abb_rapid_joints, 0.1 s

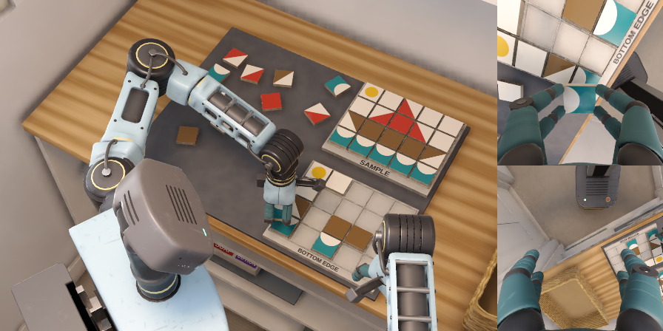R joints -28 134 56 115 -48 88 146, 372 -175 335, 0 0 -100, 0 100 0, 112, tips 19 -66 131, 19 66 131, -19 66 131, -19 -66 131. L joints 95 57 -109 123 -95 77 -61, 386 196 81, -1 1 -100, -61 -79 -1, 41, tips 18 28 130, 19 -30 131, -19 -30 131, -19 28 131. Torso joints 699. Base. Camera -41 -523 1509, 25 50 -83, 87 -50 -4
T_ROB_R: MoveAbsJ [-28.2,134.5,56.0,115.0,-48.1,88.4,145.9], vmax, fine, tool0;
T_ROB_R: g_MoveTo 111.7;
T_ROB_R: Set_thumb [18.6,-65.8,131.2];
T_ROB_R: Set_index [18.6,65.7,131.2];
T_ROB_R: Set_middle [-18.6,65.7,131.2];
T_ROB_R: Set_ring [-18.6,-65.7,131.2];
T_ROB_L: MoveAbsJ [95.5,57.0,-109.0,123.1,-95.4,77.1,-61.4], vmax, fine, tool0;
T_ROB_L: g_MoveTo 41.3;
T_ROB_L: Set_thumb [18.5,28.0,130.2];
T_ROB_L: Set_index [18.6,-29.5,130.9];
T_ROB_L: Set_middle [-18.6,-29.6,130.9];
T_ROB_L: Set_ring [-18.6,28.0,130.6];
Set_torso [698.6];
Set_base [0.0,0.0,0.0];

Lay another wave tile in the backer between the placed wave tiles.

T_ROB_R: MoveAbsJ [-28.3,134.3,55.9,115.3,-48.2,88.2,146.0], vmax, fine, tool0;
T_ROB_L: MoveAbsJ [93.2,45.9,-107.8,115.6,-95.1,74.8,-74.5], vmax, fine, tool0;
T_ROB_L: g_MoveTo 26.8;
T_ROB_L: Set_thumb [18.5,16.9,127.3];
T_ROB_L: Set_index [18.6,-9.5,125.1];
T_ROB_L: Set_middle [-18.6,-9.9,126.0];
T_ROB_L: Set_ring [-18.6,9.9,125.5];
Set_torso [700.4];
